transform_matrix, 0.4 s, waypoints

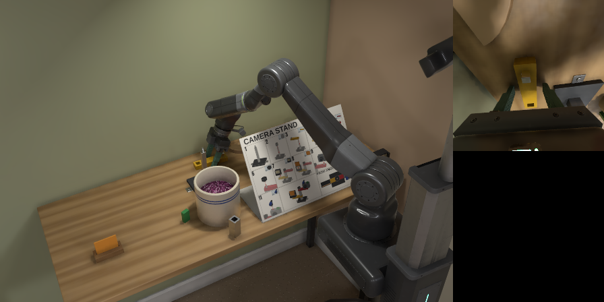R 666 308 18, 0 41 -91, -100 1 0, 58. Base. Camera -786 801 1191, 75 -29 -60, -39 -92 -5
matrix: -0.006 -1.000 -0.001 0.666 -0.914 0.005 0.406 0.308 -0.406 0.003 -0.914 0.018; gripper: 0.058
base: 0.000 0.000 0.000

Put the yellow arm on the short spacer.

matrix: -0.007 -1.000 -0.001 0.667 -0.914 0.005 0.405 0.308 -0.405 0.004 -0.914 0.018; gripper: 0.018
